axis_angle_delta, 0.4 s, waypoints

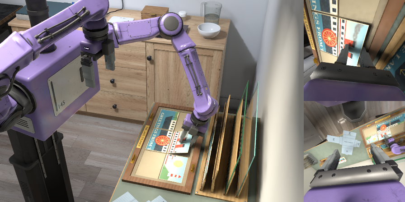R 291 -44 504, 0 0 -100, 0 100 0, 94. L 445 295 24, -31 -7 -95, 93 20 -32, 36. Base. Camera 837 -778 1068, -37 72 -59, 89 45 -1

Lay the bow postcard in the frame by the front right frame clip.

right position: 0.0 0.0 0.0
left position: 4.6 1.1 9.2; rotation: 0.24 -0.97 -0.03 12.9
base: 0.0 0.0 0.0
